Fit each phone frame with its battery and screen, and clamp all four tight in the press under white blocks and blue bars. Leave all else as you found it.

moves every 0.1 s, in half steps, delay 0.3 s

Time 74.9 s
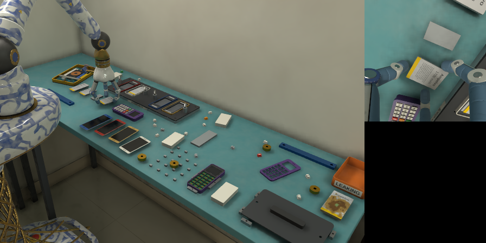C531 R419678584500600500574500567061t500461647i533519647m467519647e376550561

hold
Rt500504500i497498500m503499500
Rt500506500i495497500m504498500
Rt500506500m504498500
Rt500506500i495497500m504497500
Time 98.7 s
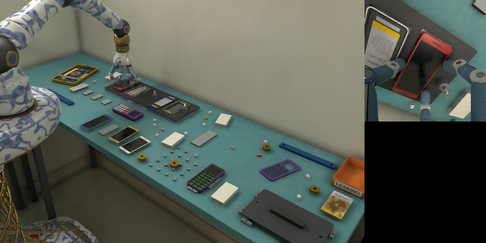C531 R433674620500600500424500565070t500454647i536521646m464521647e393566565

Rt500501500
hold
Rm499500500
hold
R500496500t500503500i498499500m502498500
R500482500t500505500i496497500m504498500
R498462501t500505500m504498500
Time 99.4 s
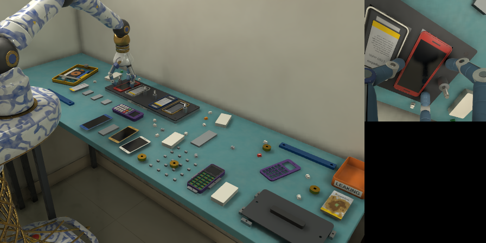C531 R433674620500600500424500565075t500454647i539523646m461523647e393566565

R491442500t500505500i496498500m504498500
R477432498t500502500i498499500
R443444496t500503500i497498500m503498500
R409464495498498501500t500501500i499500500m501500500
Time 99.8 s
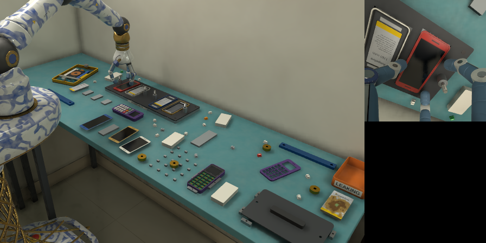C531 R433671620500600500424500565068t500459647i537521646m464521647e392564565

R386480495i499499500m501500500
R384492494e429464492
R384498494e429472492
R384502494e436478491
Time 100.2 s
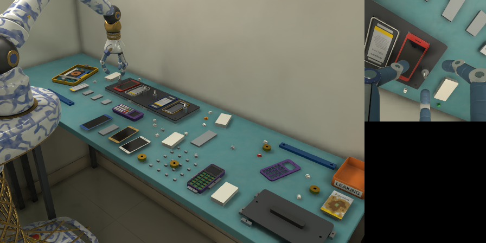C531 R422659620500600500423500564061t500462647i534519646m467519647e384553561

R386512493e439488494
R393526494
R420550496
R450568497
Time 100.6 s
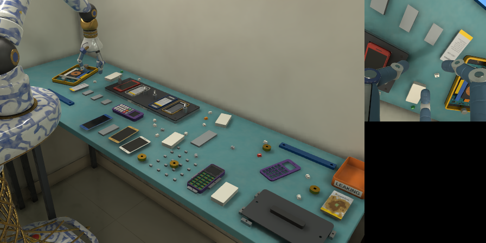C531 R397659618500600500423500564061t500462647i534519646m467519647e370546559

R475564499
R493548499
R499524498
R502508499
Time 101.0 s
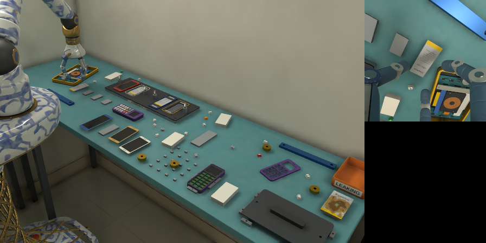C531 R379670617500600499423501564061t500462647i534519646m467519647e361551562

R500500500
hold
hold
hold
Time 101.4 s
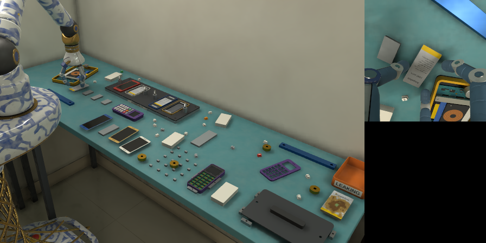C531 R378675617500600500423500564061t500462647i534519646m467519647e361553564

R500508500
R500518500
R501520502
R503514501501500502500
R502510499
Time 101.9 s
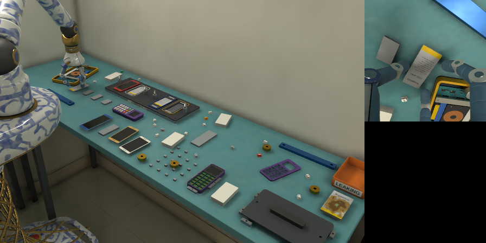C531 R378677617500600499423500564061t500462647i534519646m467519647e362554564

R500508500
hold
R500500500
Rt500503500i498499500m502498500
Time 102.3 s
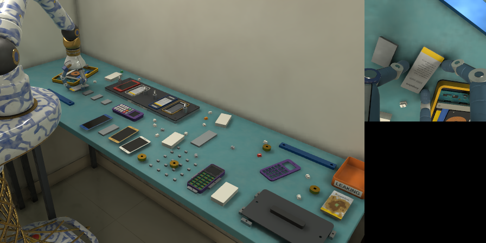C531 R379679617499600500423500564061t500462647i534519646m467519647e363556565

Rt500506500i496498500m504497500
Rm504497500
Rt500506500i496498500m504498500
Rt500501500i496498500m501500500
hold
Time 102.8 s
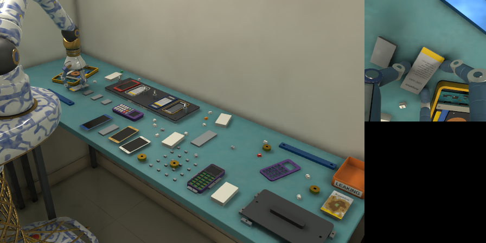C531 R379679617499600500423500564054t500466647i531518646m469518647e363556565

Ri496497500m499500500
Rt500505498i498498499m503497499
Rt500509498i495496499m507495498
Rt500508498i496497498
Ri496496498
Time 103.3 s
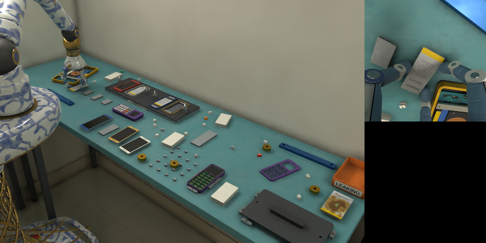C531 R379679617499600500423500564051t500467647i527517647m471518647e363556565

Rm503496498
Ri497495499m503496499
hold
hold
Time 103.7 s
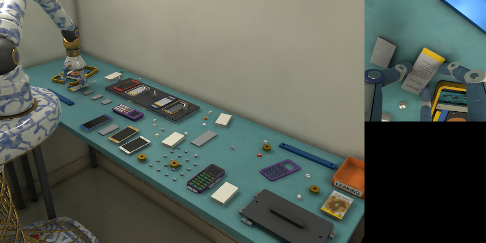C531 R379679617499600500423500564047t500468647i526517646m474517646e363556565

Rt500505498i499495499m501496499
Rt500505499i500496500m500496500
R500492500t500505499
R500484500t500505499i500497500m499497500
R500472500
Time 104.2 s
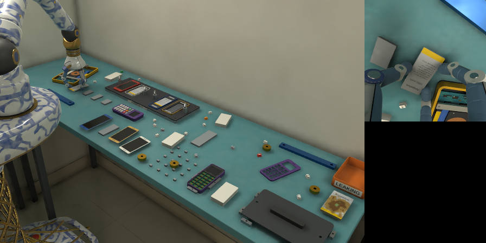C531 R379679617499600500423500564047t500467647i526516646m474517646e363556565

R502460499
R502444499500504500500
R509434496498512501500t500504499e489464477
R535434485497536499500i500497500
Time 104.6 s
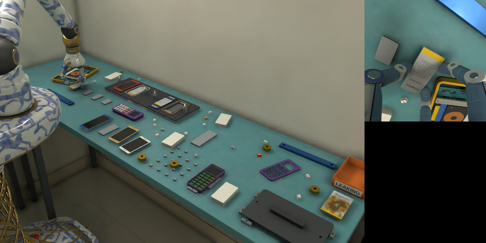C531 R379674617499600500423499564048t500467647i527516647m473517646e362552563

R561444475499558498500
R585464464500570500500
R594482459498572501500i500497499
R596494460498572501500
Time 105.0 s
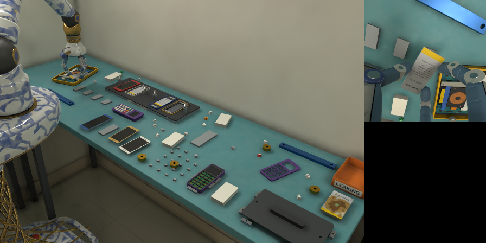C531 R383662615500600499436500577049t500467647i527517647m472517646e361546559

R596498460499570498500
R597500458499570498500m499498500
R597500458499572498500i499499500m502498500e530514508
R596502460498572501500e531518509
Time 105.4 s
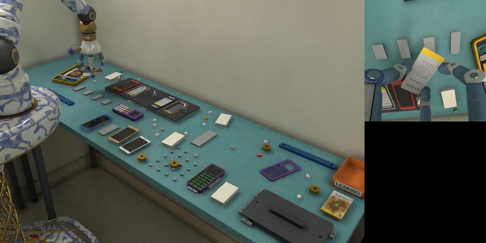C531 R403658607499600500484500599049t500467647i527516646m472516646e367543556

R596500460500570500500e536518509
R595500459499570498500
R595500459499570498500
R596500460499570498500
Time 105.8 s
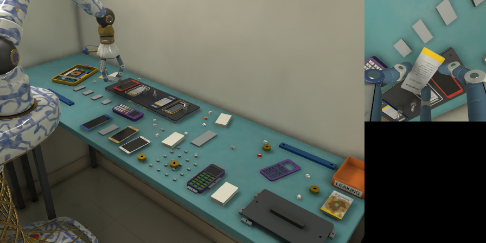C531 R424658599499600499536501593048t500467647i527517646m473517647e374545558

R596500460499570498500
R595500459500572500500i500497499m501498499
R595500459500572500500
R597500458499570498500e555540503
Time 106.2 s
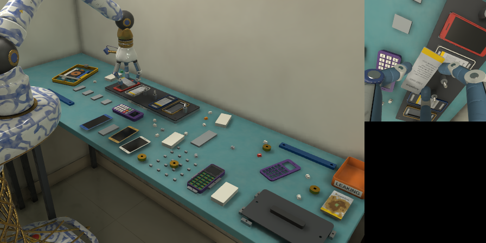C531 R447658589499600499582501558048t500467647i527517646m473517647e386551559

R595500459499570498500e555544500
R595500459501570497500e560546496
R597502458501572497500
R594506459501570497500
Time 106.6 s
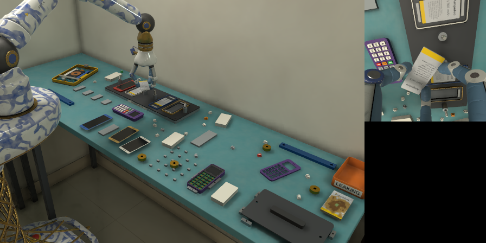C531 R467659580499600499600502509048t500467647i527517646m473517646e398560560

R593514462500570500500
R577534467500564500500
R559552474501554497500
R532552487501530497500i499498500m500497500
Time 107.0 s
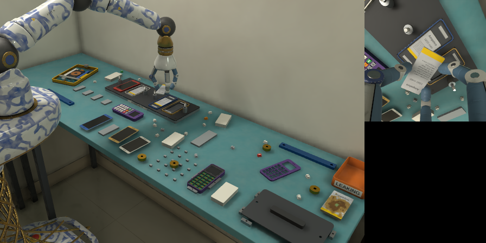C531 R485659573499600500593501464048t500467647i527517646m473517646e409568557

R510542497
R500524500
hold
R498500501
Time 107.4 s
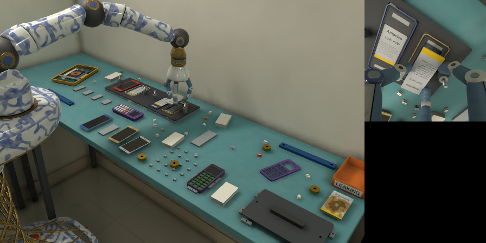C531 R495669569498600500577501437049t500467647i527517646m473517647e421580553

hold
hold
R501504497502502499500
R500510496
R500512496502502499500
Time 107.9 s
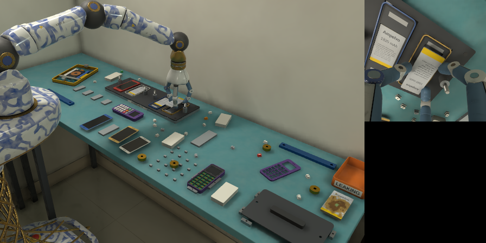C531 R495671569499600500578501437048t500467647i527517646m473517647e421581553

R499510498
R500508500
R500506500
hold
